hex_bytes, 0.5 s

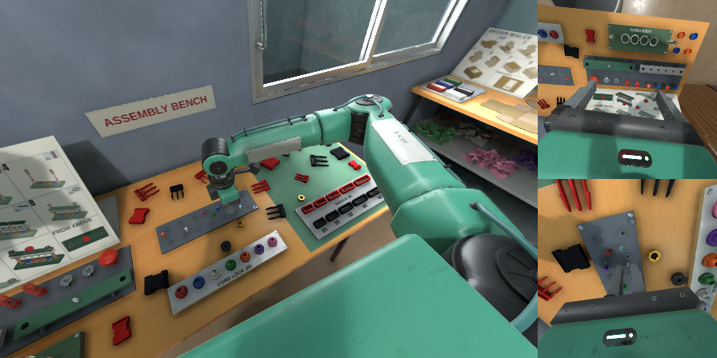R -123 532 368, 0 100 0, 47 0 -88, 14. L -502 283 54, 1 100 -1, -91 0 -42, 110. Base. Camera 569, 0 74 68, 100 0 0

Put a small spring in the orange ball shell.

8158148A4800800800DE9800800800800800800000800800800
